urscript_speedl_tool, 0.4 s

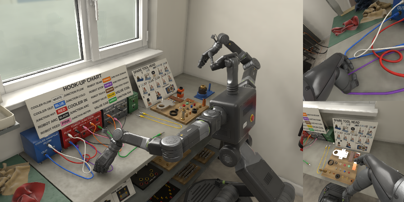R 405 642 1771, -15 79 -60, -70 34 63, 96, tips 15 -12 123, 21 106 124, 4 106 125, -13 107 122, -28 104 102. L -248 979 1049, -18 97 13, 59 0 81, 5, tips 18 -32 106, 18 -62 108, 6 -43 74, -10 -40 66, -21 -39 60. Base. Camera 974, 1 47 88, 100 -2 0

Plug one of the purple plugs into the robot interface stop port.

speedl(in_tool([0.000, 0.000, 0.000, 0.00, 0.00, 0.00]), a=5) # right
rq_move(0) # right
set_thumb([0.000, 0.000, 0.000]) # right
set_index([0.000, 0.000, 0.000]) # right
set_middle([0.000, 0.000, 0.000]) # right
set_ring([0.000, 0.000, 0.000]) # right
set_little([0.000, 0.000, 0.000]) # right
speedl(in_tool([0.000, 0.000, 0.000, 0.00, 0.00, 0.00]), a=5) # left
rq_move(255) # left
set_thumb([0.000, -0.013, -0.001]) # left
set_index([0.003, 0.021, -0.001]) # left
set_middle([0.000, 0.000, 0.000]) # left
set_ring([0.000, 0.000, 0.000]) # left
set_little([0.000, 0.000, 0.000]) # left
set_base([0.000, 0.000, 0.000])
